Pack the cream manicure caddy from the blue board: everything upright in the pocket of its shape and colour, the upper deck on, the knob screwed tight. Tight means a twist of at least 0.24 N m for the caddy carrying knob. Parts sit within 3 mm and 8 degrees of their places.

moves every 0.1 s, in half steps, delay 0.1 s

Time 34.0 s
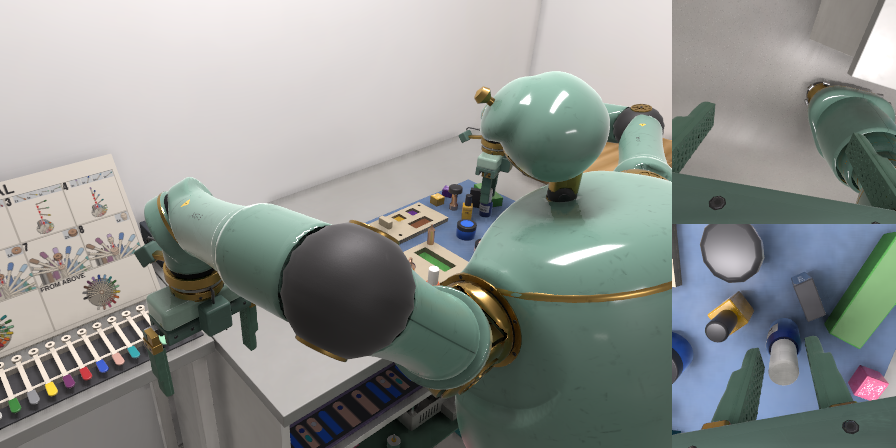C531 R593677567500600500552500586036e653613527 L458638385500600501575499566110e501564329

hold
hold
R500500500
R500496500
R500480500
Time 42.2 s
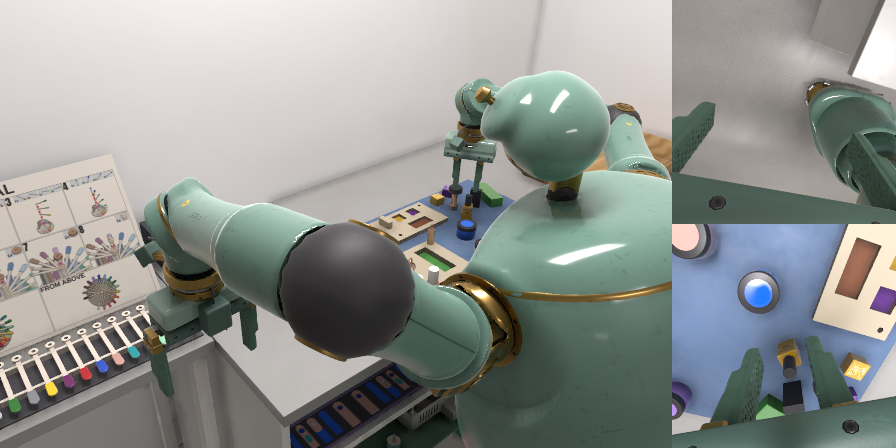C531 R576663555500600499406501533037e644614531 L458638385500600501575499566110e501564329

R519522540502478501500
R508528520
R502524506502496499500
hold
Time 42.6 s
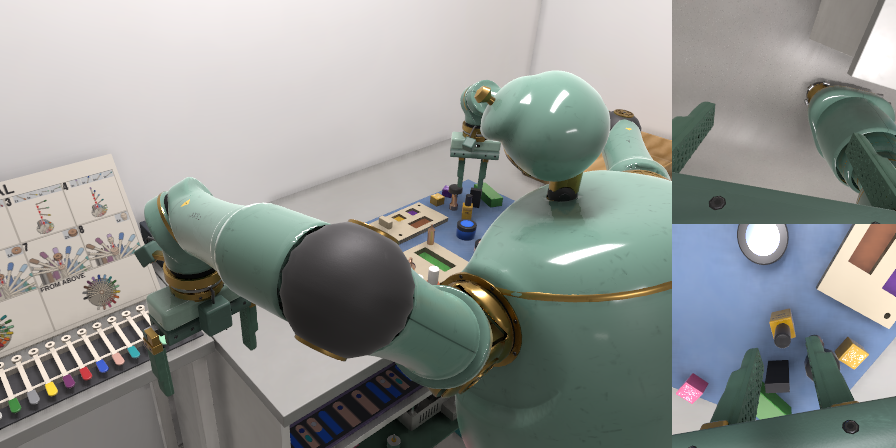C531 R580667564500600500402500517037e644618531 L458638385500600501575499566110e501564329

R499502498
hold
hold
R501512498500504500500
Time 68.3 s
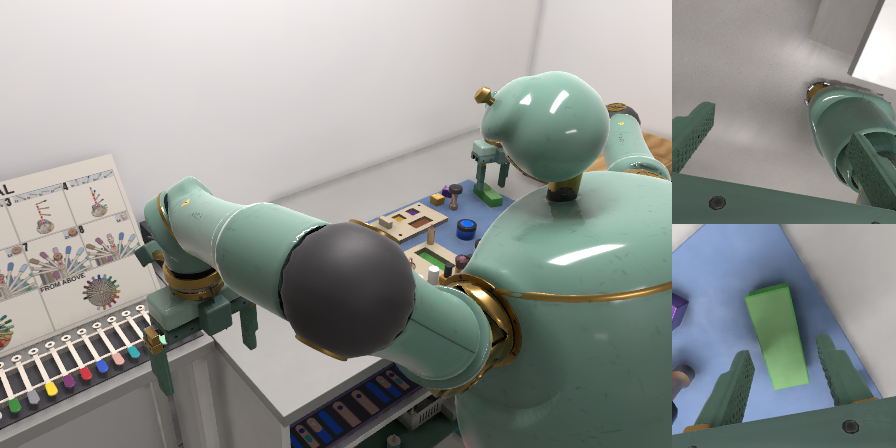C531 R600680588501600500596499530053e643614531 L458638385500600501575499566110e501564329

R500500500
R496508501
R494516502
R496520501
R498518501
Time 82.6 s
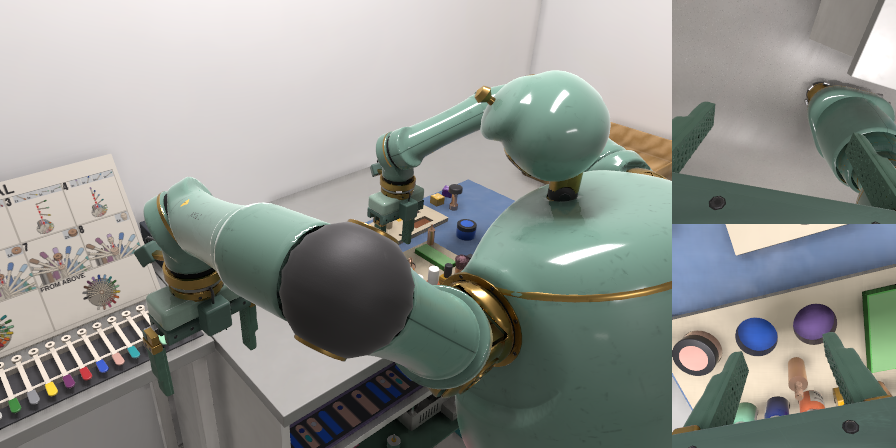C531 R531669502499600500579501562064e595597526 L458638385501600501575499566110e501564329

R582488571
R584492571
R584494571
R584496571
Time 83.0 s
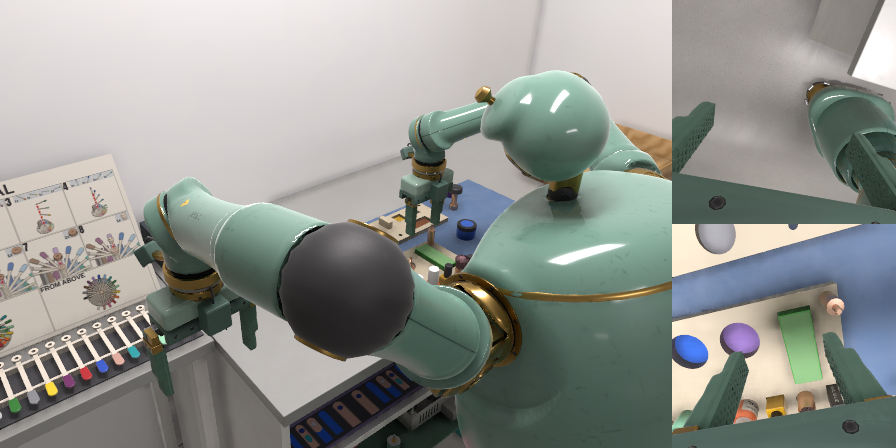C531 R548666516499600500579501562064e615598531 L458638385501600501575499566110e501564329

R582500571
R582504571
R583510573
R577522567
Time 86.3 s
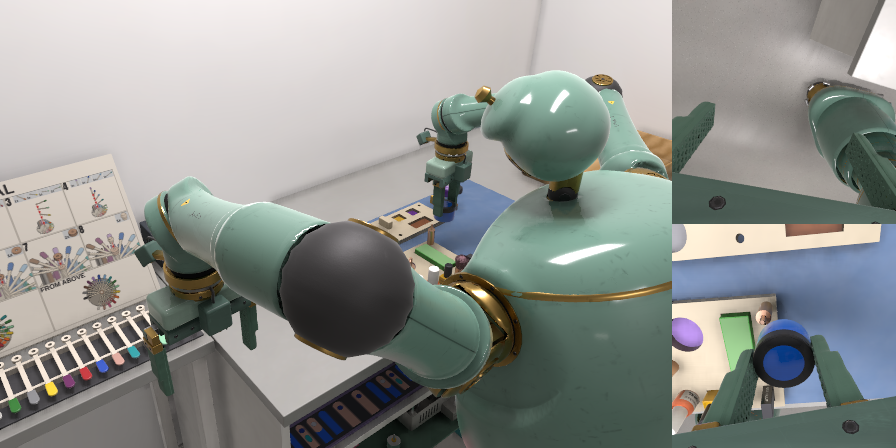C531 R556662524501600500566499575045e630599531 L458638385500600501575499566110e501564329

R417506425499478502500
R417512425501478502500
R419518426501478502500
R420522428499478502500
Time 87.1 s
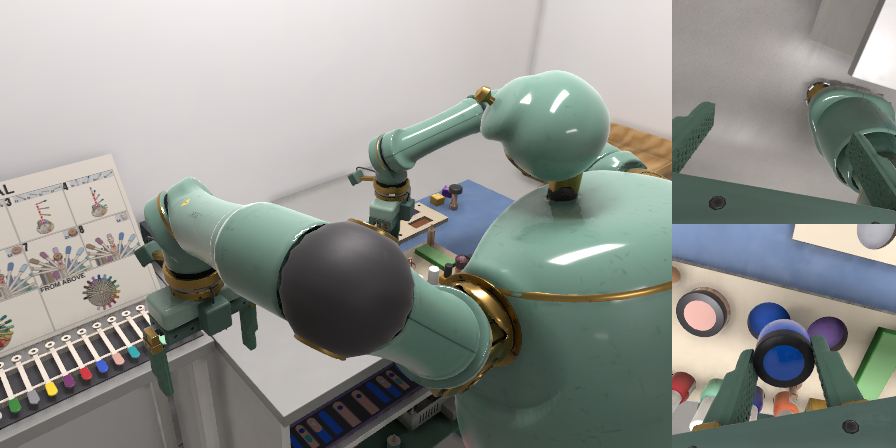C531 R524670495501600500541499591045e591600525 L458638385500600501575499566110e501564329

R493536496
R500532500
R500518500
hold
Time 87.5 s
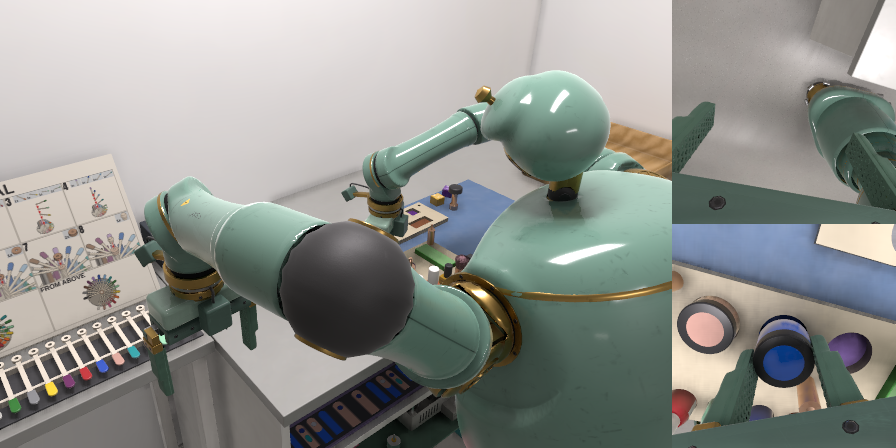C531 R523676494500600500540500592045e586605524 L458638385500600501575499566110e501564329

hold
R502498499
hold
R502502499
R504506499
R504510499
R502510499
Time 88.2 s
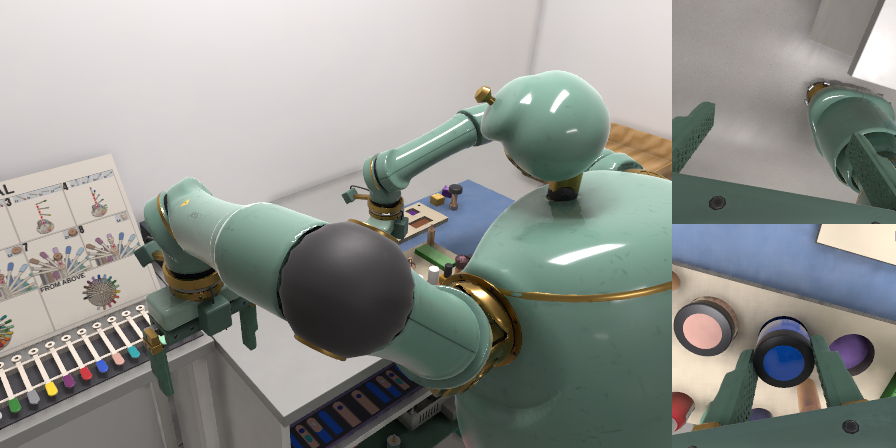C531 R523678494500600500540500592045e587606524 L458638385500600501575499566110e501564329

R500512500
R499514498
R501514498
R502512499
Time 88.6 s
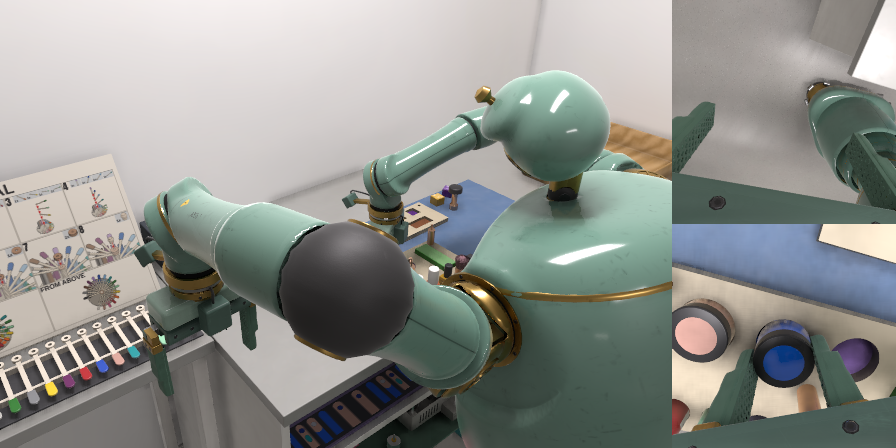C531 R523681494500600500540500592045e586608524 L458638385500600501575499566110e501564329

hold
R500502500
hold
hold
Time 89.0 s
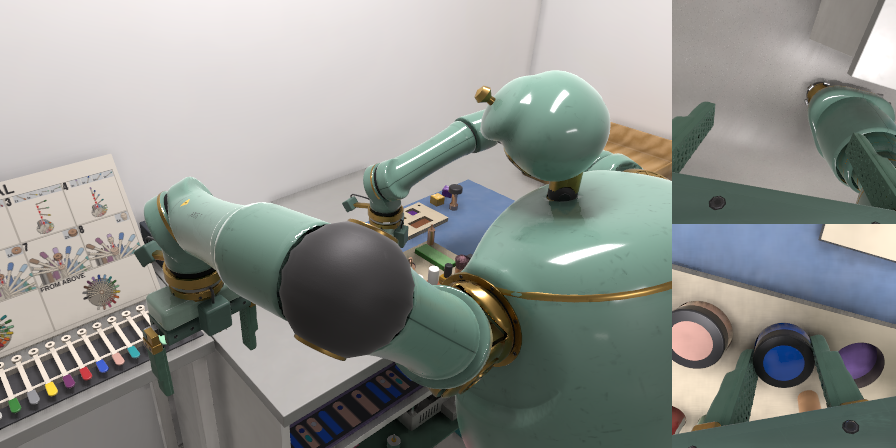C531 R523682494500600500540500592045e586609524 L458638385500600501575499566110e501564329

R502500499500500500511
hold
hold
R500498500
R500496500
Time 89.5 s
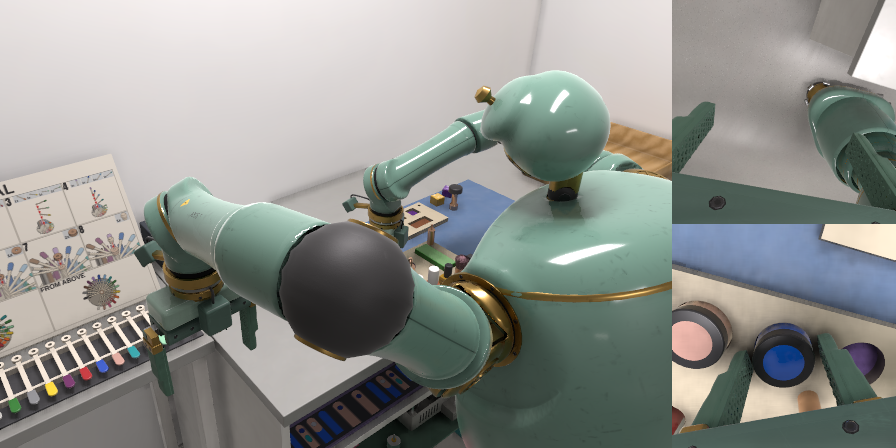C531 R523683494500600500540500592056e586609524 L458638385500600501575499566110e501564329

R500482500
R502464499
R507444502
R517434507
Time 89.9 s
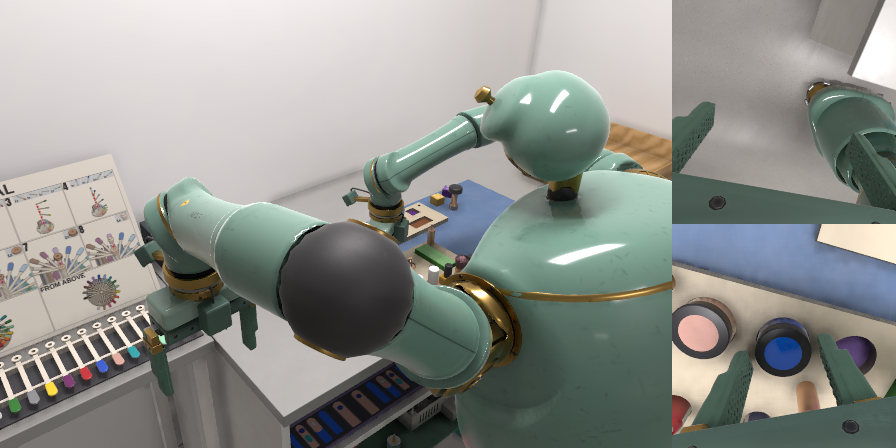C531 R523678494500600500540500592056e587607524 L458638385500600501575499566110e501564329

R541436523
R566448538498500501500
R584464550
R592476554499500498509
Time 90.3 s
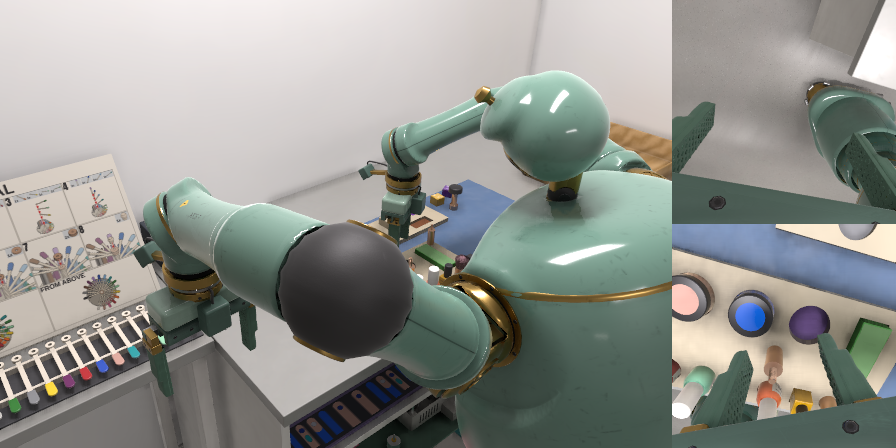C531 R533665500499600500539500592056e597599527 L458638385501600501575499566110e501564329

R596486554
R596490554499500498500
R596494554
R596498554
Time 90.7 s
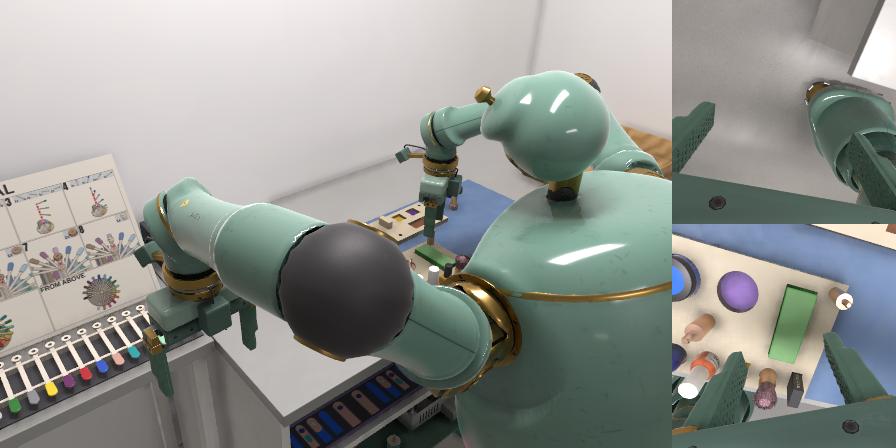C531 R553662511499600500539501592065e619599531 L458638385501600501575499566110e501564329

R596502554
R598504556
R598506556
R597508556
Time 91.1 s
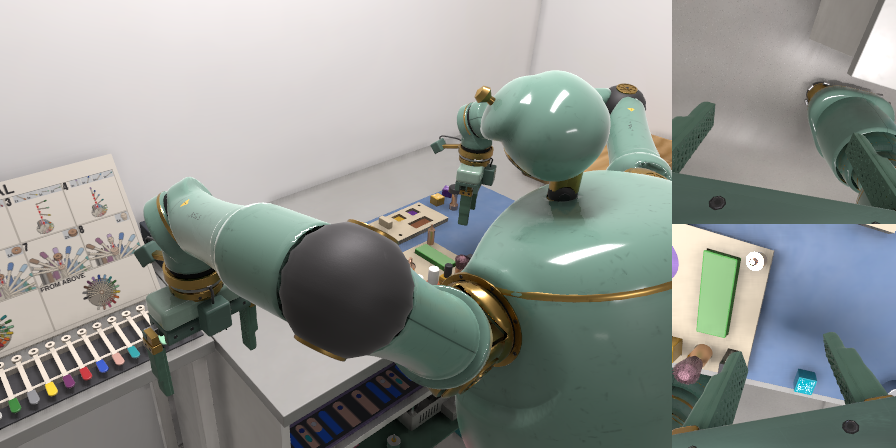C531 R572663523499600500539501592065e642603529 L458638385501600501575499566110e501564329

R596508554
R596510554
R597512556
R597514556
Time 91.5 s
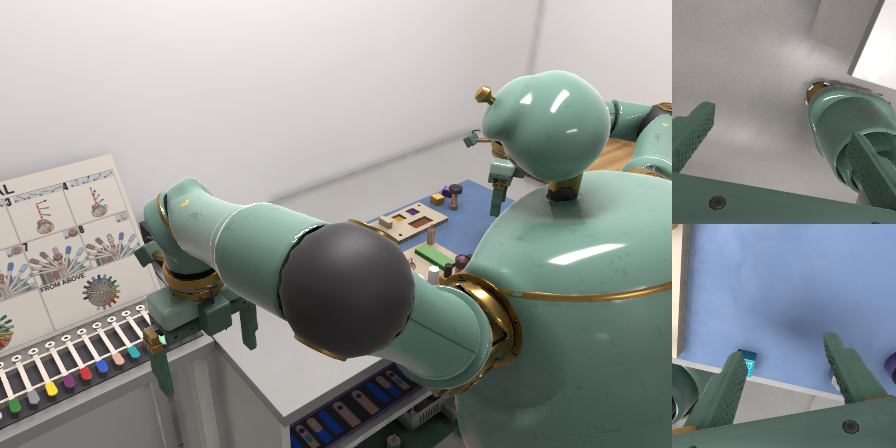C531 R592664535499600500539501592065e662611523 L458638385501600501575499566110e501564329

R597516556
R597518556
R596522554
R593524553
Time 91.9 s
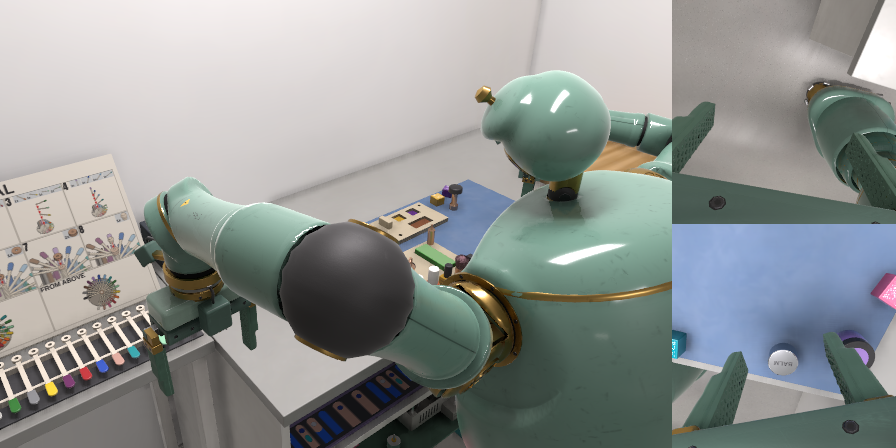C531 R609667545500600500539500592065e674618514 L458638385500600501575499566110e501564329

R581526546
R565530537e518516478
R541534523e510514486
R517532509e504508493
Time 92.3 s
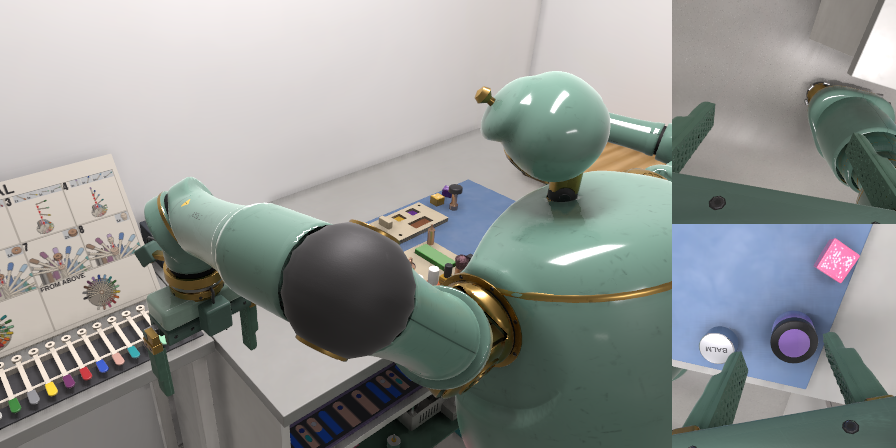C531 R627674555500600500540500592065e681621508 L458638385500600501575499566110e501564329

R505520503e501504498
hold
hold
hold
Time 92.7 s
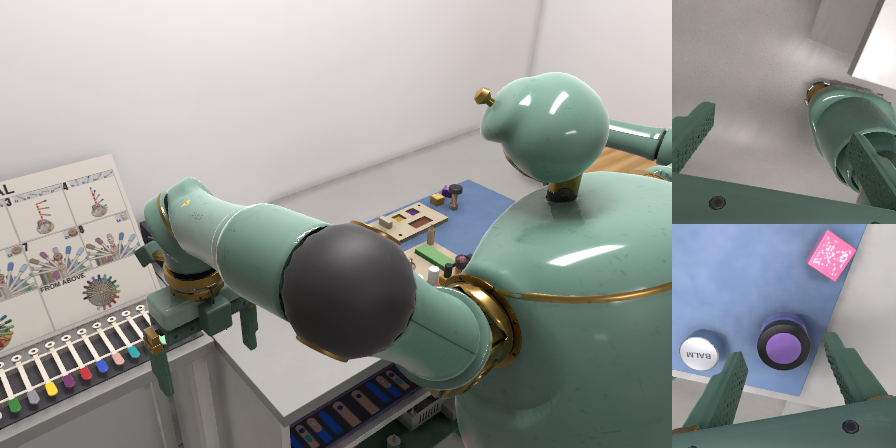C531 R628677556500600500540500592065e681622507 L458638385500600501575499566110e501564329

R501512498
R501524498
R501530498
R502526499
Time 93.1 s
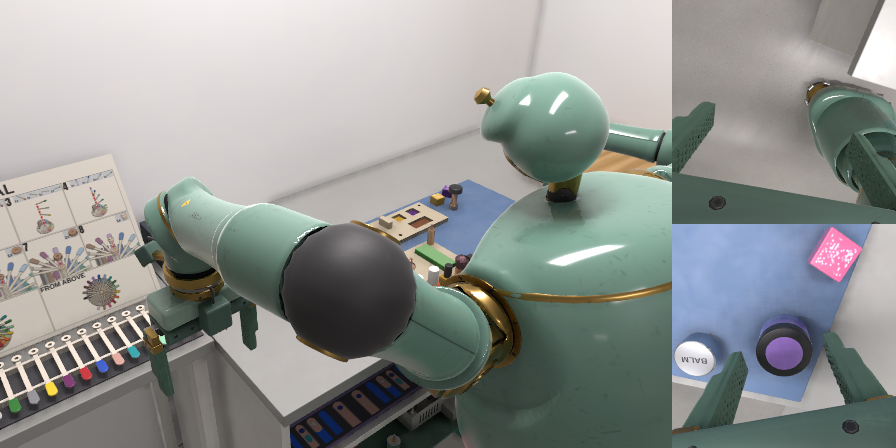C531 R628680556501600500540500592065e681623507 L458638385500600501575499566110e501564329

R502516499
hold
hold
R500498500500500500460
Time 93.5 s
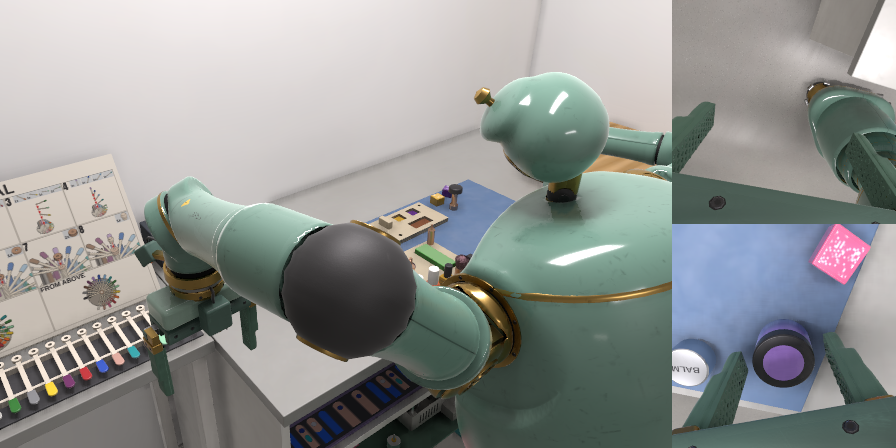C531 R629684556501600500540500592065e681623507 L458638385500600501575499566110e501564329

R500498500500500500460
R500500500500500500460
R499500498500500500490
R499496498500500500490
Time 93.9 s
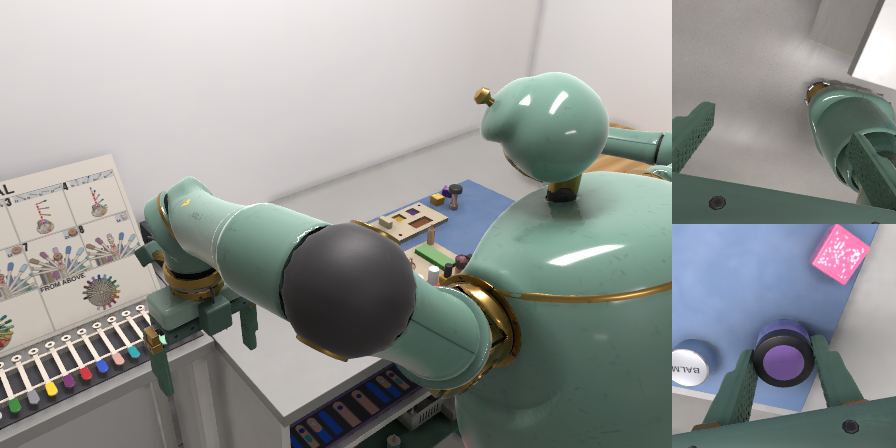C531 R628684556501600500540500592045e681623507 L458638385500600501575499566110e501564329

R500482500500500500490
R498466499
R483458491
R464460479
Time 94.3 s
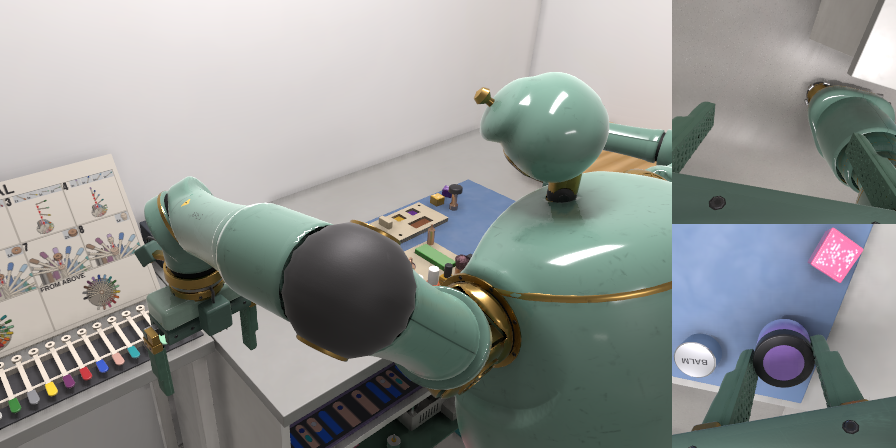C531 R628679556501600500540500592045e681623507 L458638385500600501575499566110e501564329

R440464466
R420470455
R409476448
R407480447
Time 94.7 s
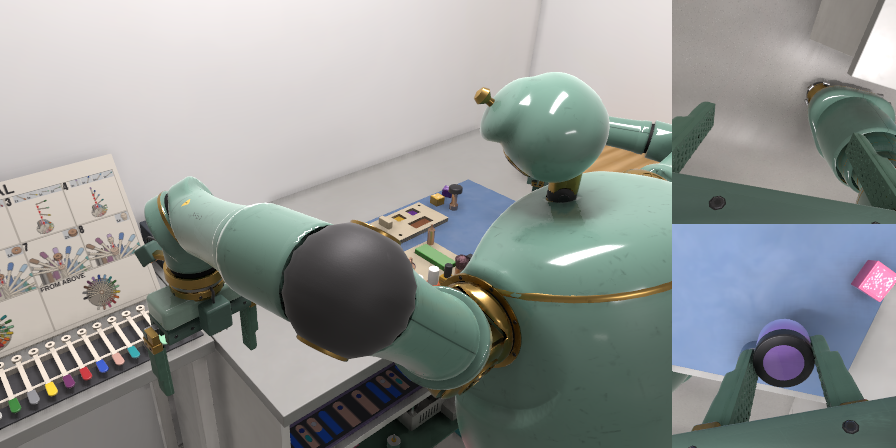C531 R617673549501600500540499592045e677620511 L458638385500600501575499566110e501564329

R406484445499500502500e449472545
R405486447e442466543
R405488447e432464544
R404492446
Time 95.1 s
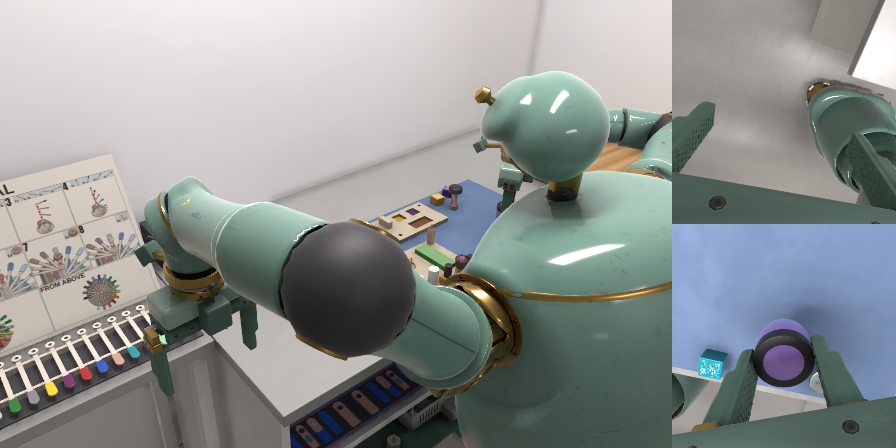C531 R597669538501600500540500592045e667614520 L458638385500600501575499566110e501564329

R404492446
R404492446
R404494446
R403496448
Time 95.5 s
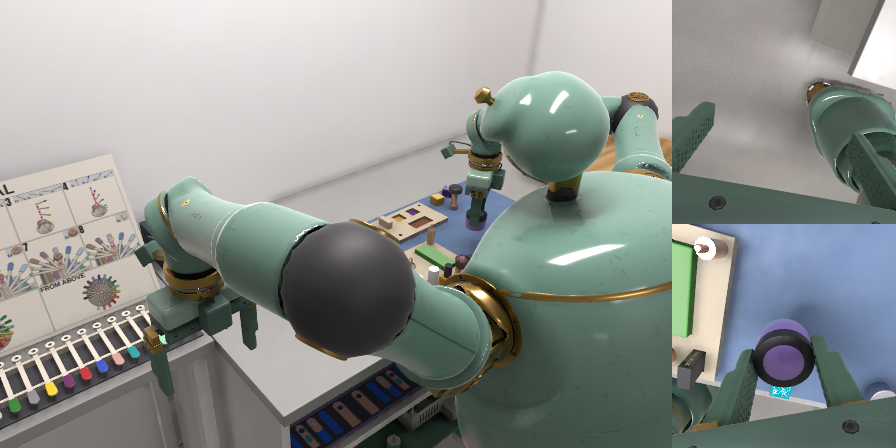C531 R575668525501600500540500592045e649608528 L458638385500600501575499566110e501564329

R403498448
R405500447
R405502447
R405504447e391482493
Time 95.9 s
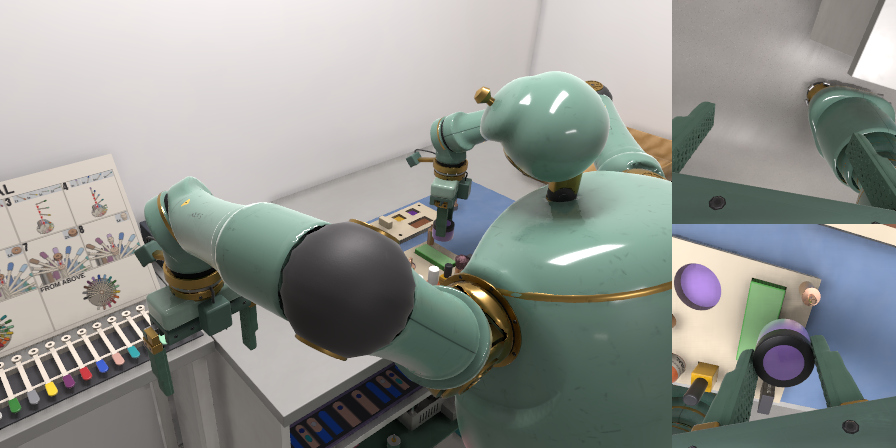C531 R555668514501600500540500592045e627603532 L458638385500600501575499566110e501564329

R412510451
R423514459
R450522473
R475530487
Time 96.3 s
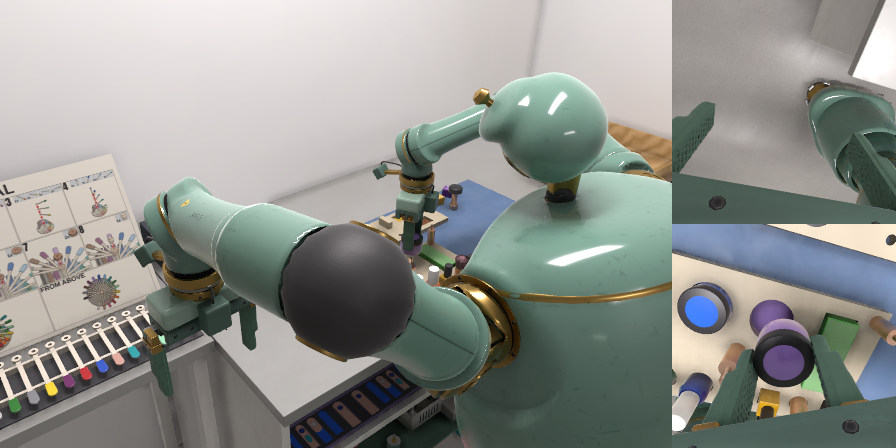C531 R537670505501600499540500592045e606601530 L458638385500600501575499566110e501564329

R491532498
R498528501
R500516500
hold
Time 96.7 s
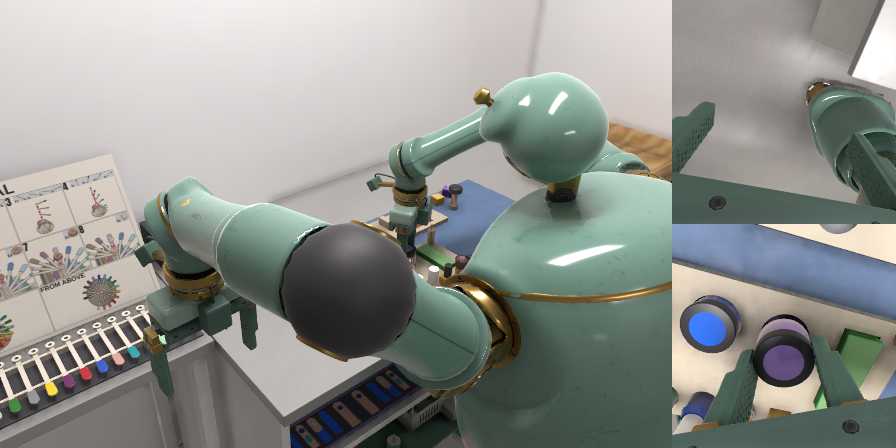C531 R536677504500600499540501592045e602604530 L458638385500600501575499566110e501564329

hold
hold
R502504499
R502510501
R502512501
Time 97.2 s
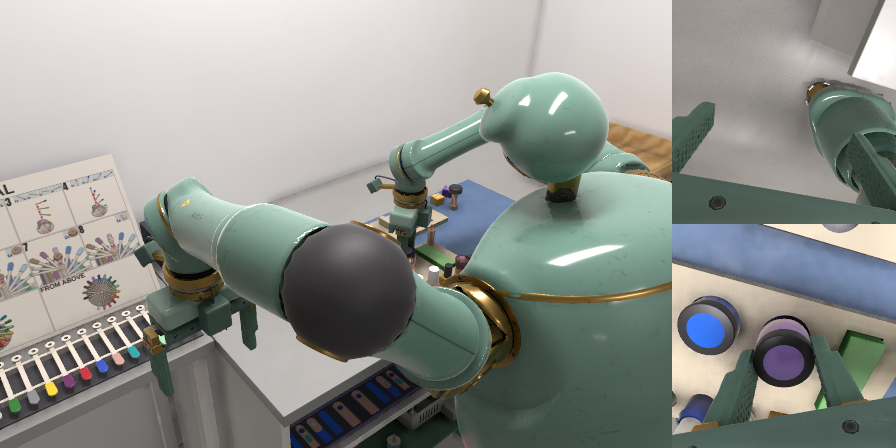C531 R536677504500600499540501592045e601605530 L458638385500600501575499566110e501564329

R502512499
R502512499
R502512499
R500514500
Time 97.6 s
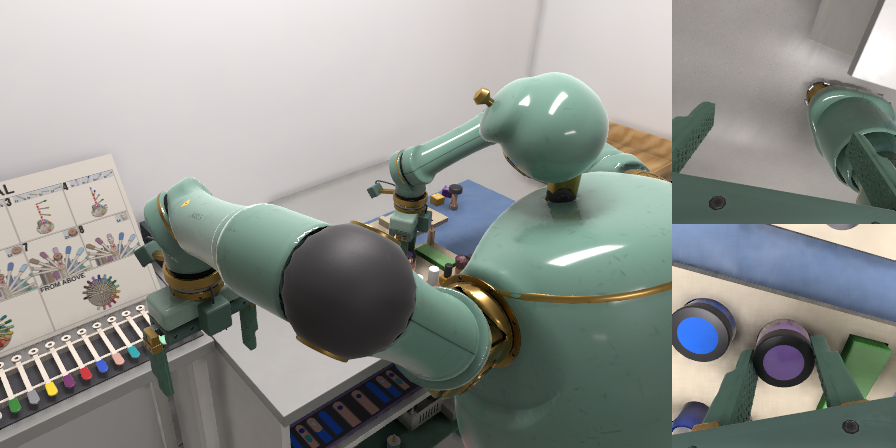C531 R536680504500600499540501592045e601607530 L458638385500600501575499566110e501564329

R500512500
R500506500
hold
R501500498
hold
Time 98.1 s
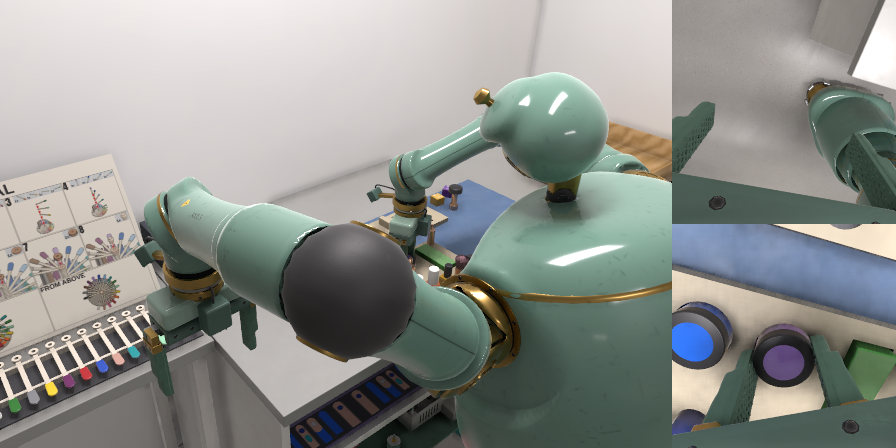C531 R536682504500600499540501592045e601608530 L458638385500600501575499566110e501564329

R501500498500500500510
hold
R500500500
hold
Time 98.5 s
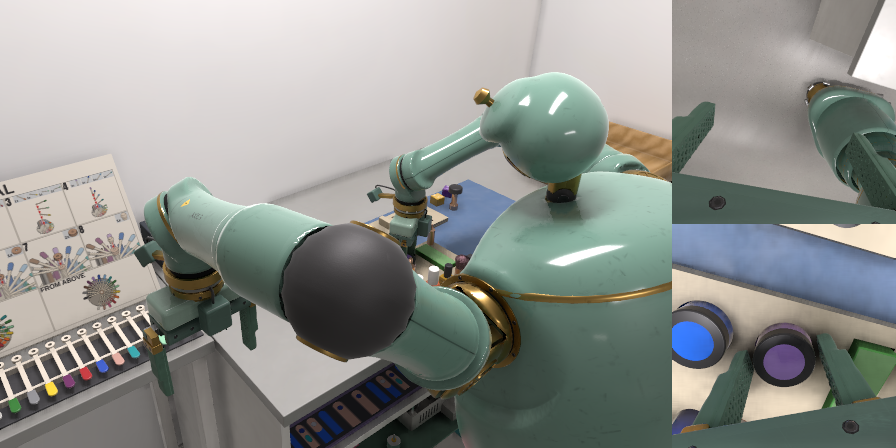C531 R536683504500600499540501592055e601608530 L458638385500600501575499566110e501564329

R500496500
R502482499
R501466502
R498458513500504500500
R496458528500508500477
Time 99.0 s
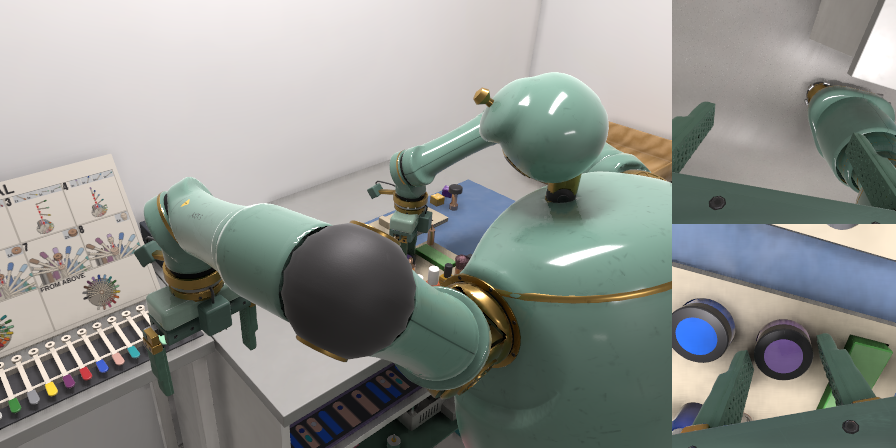C531 R536679504500600499540501592055e602606530 L458638385500600501575499566110e501564329

R490462557500518500500
R488470585499528498500
R485480601499532498500
R484488605500534500500
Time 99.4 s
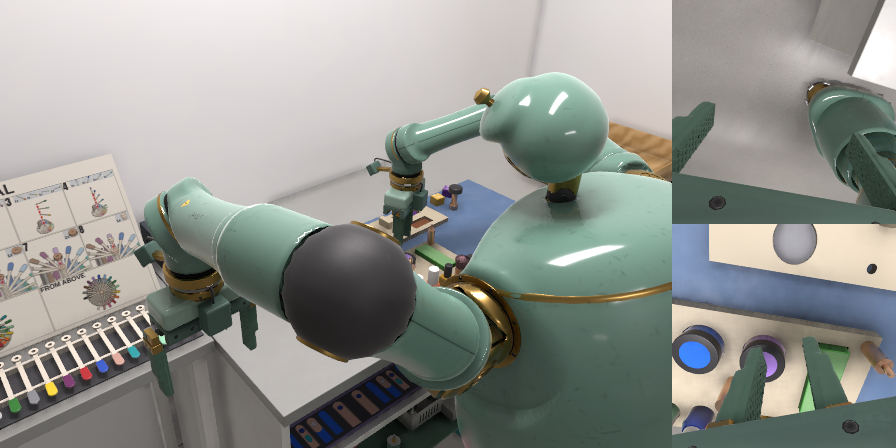C531 R534672515500600499551501586032e604603530 L458638385500600501575499566110e501564329

R484496605502534499500
R484504605502532499500
R486516590502528501500
R490526570502522501500
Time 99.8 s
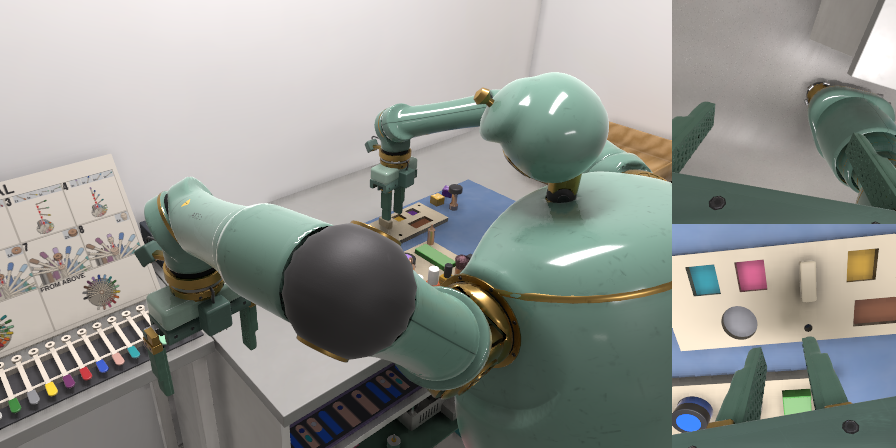C531 R530671538501600498570501571032e601605530 L458638385500600501575499566110e501564329

R493530540502514501500
R498532513
R501522502
R500508500502500499500
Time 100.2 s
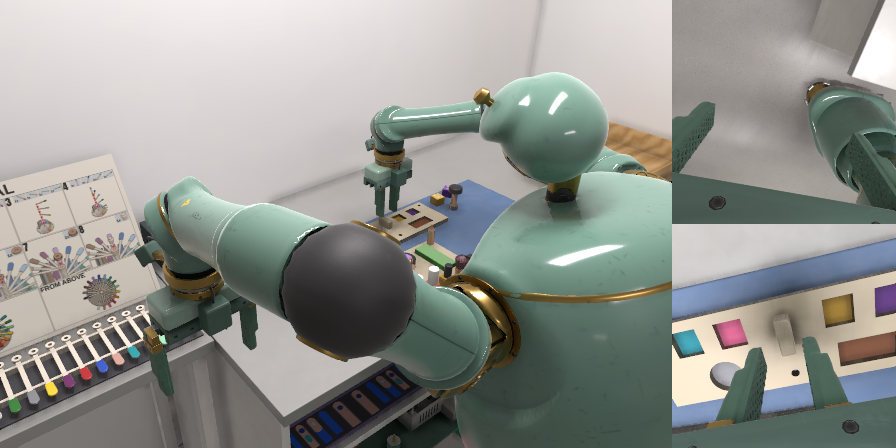C531 R529677547500600499577501563032e598610529 L458638385500600501575499566110e501564329

hold
hold
R502512499
R502528501
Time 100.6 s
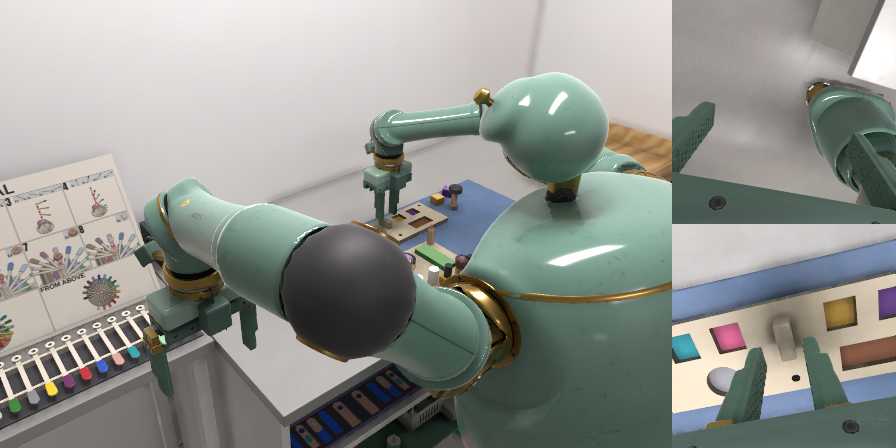C531 R529678547501600500577500563032e597610529 L458638385500600501575499566110e501564329

R502534501
R500528500
R499516498
hold
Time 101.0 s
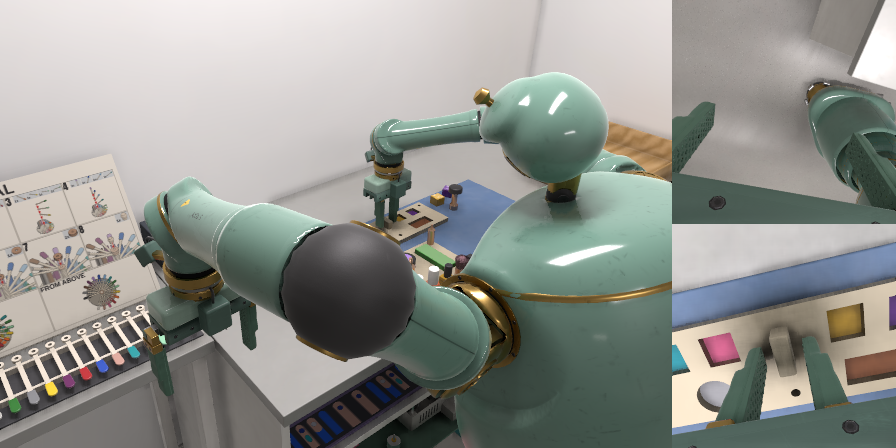C531 R529683548501600499577500563032e597614530 L458638385500600501575499566110e501564329

hold
R500498500502500499468
hold
hold
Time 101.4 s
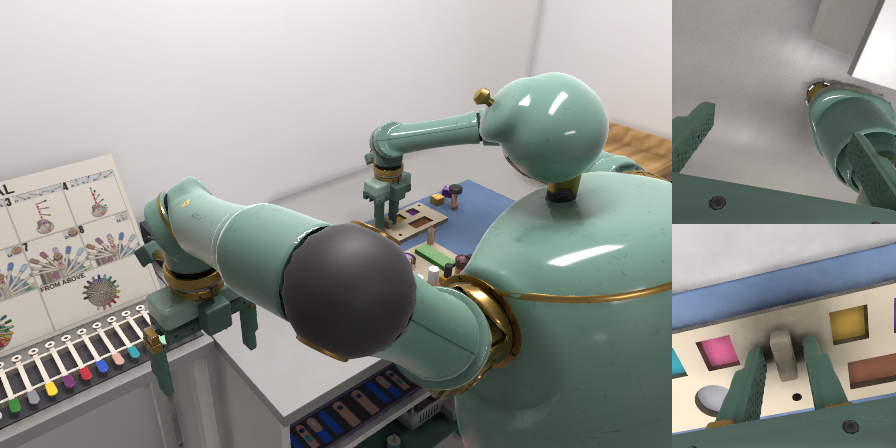C531 R529685547501600500577499563032e597614530 L458638385500600501575499566110e501564329

hold
hold
hold
R502496499
R502480499
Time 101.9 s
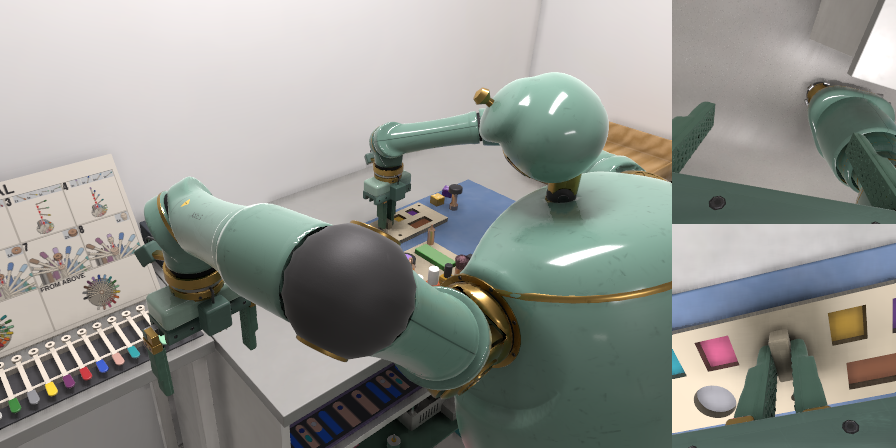C531 R529685547501600500577499563014e597614530 L458638385500600501575499566110e501564329

R501458496
R501428483
R500410465
R501410441498500501500e512438492
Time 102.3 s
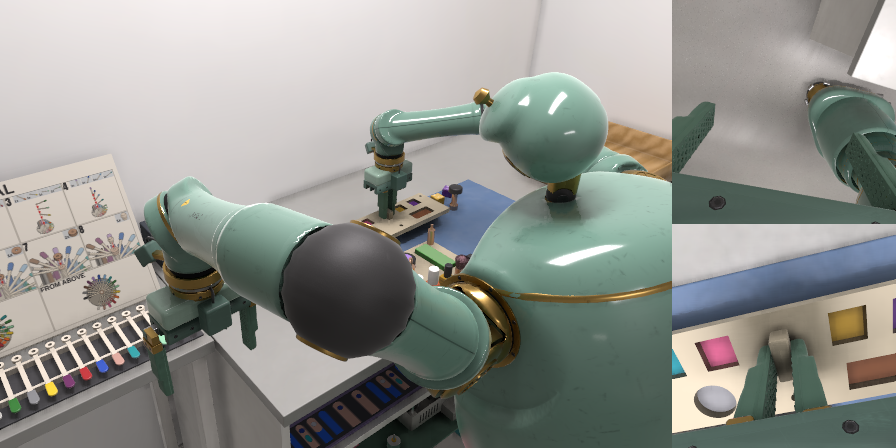C531 R529675545501600501578499563014e598610530 L458638385500600501575499566110e501564329

R501424420498500501500e511436488
R500438404e507446488
R500452396e504452486
R500464391e495458485
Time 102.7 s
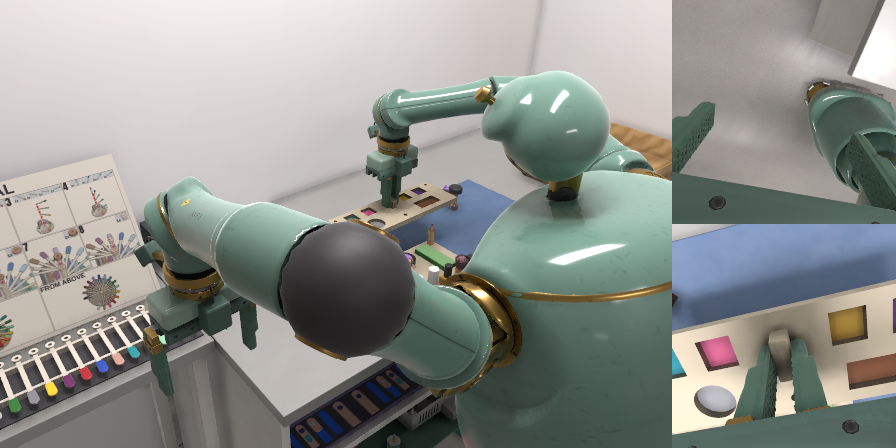C531 R529660528500600501578500563014e601597528 L458638385500600501575499566110e501564329

R502474389498502499500
R501488393
R501504406
R502520437
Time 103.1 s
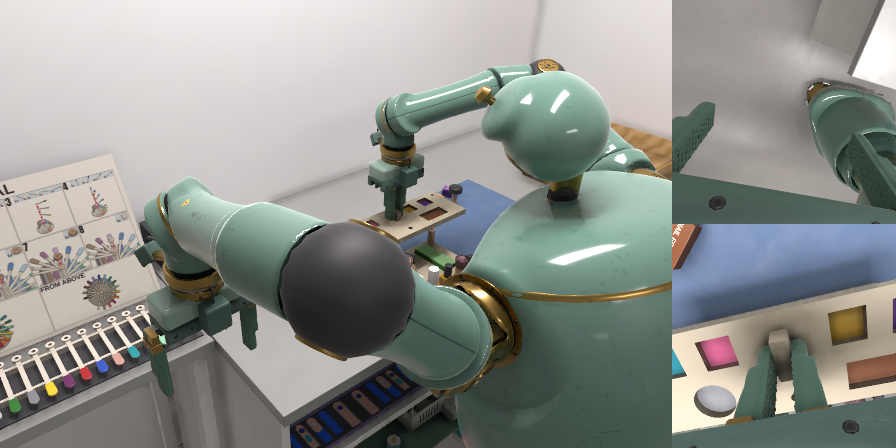C531 R529656509500600500578500562014e599589524 L458638385500600501575499566110e501564329

R501530468
R501532489
R501528496500500500500
R501516498
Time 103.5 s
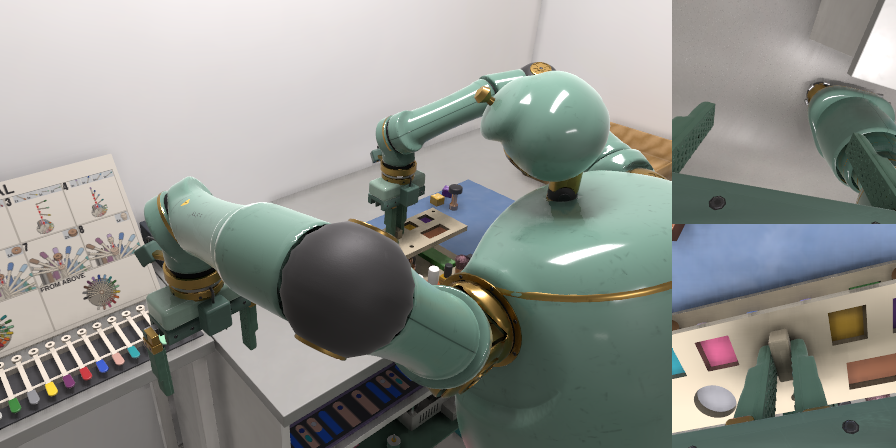C531 R529662501501600500578500562014e596591524 L458638385500600501575499566110e501564329

hold
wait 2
R502500499
R502502499
R502506499
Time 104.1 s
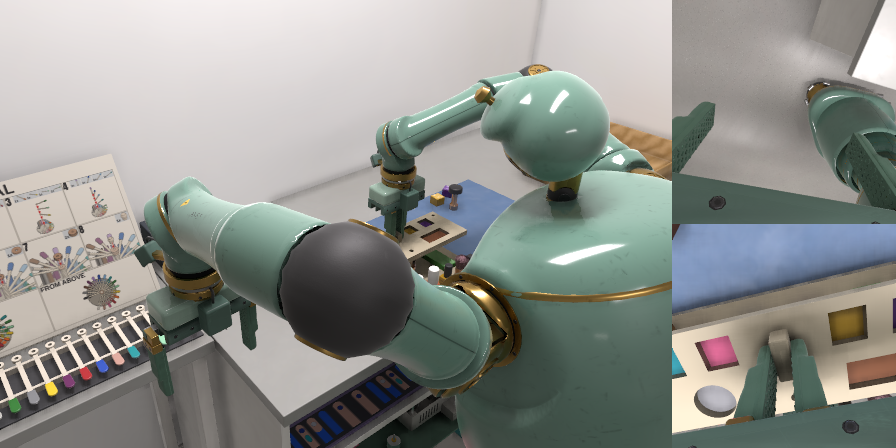C531 R529664500500600500578500562014e595592524 L458638385500600501575499566110e501564329

R500508500
R500510500
R500512500
R502512499
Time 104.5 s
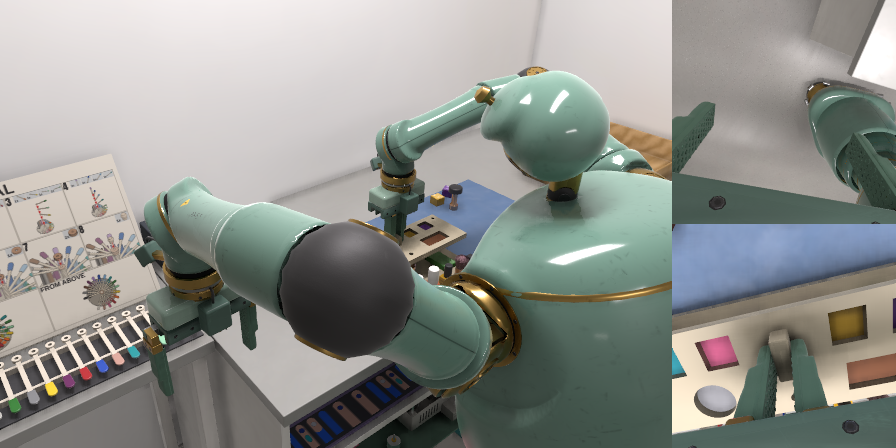C531 R529666500500600500578500562014e595593524 L458638385500600501575499566110e501564329

R502512499
R502512499
R502510499
R501506498
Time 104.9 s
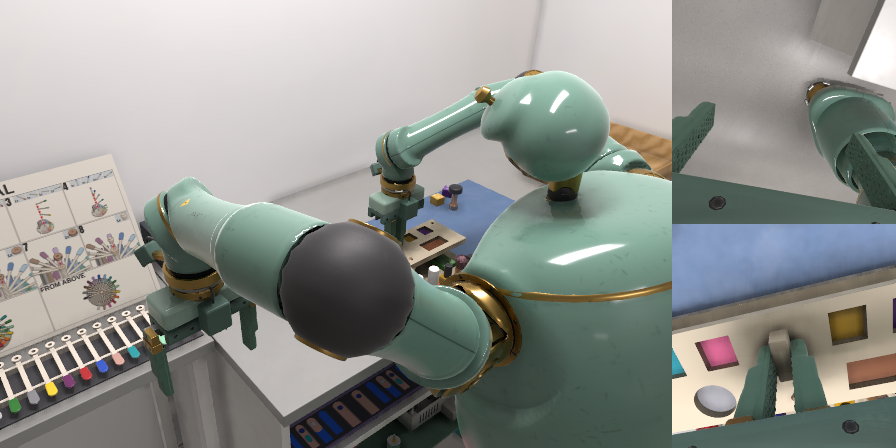C531 R529670501500600500578500562014e595595525 L458638385500600501575499566110e501564329

hold
hold
hold
R500498500500500500510
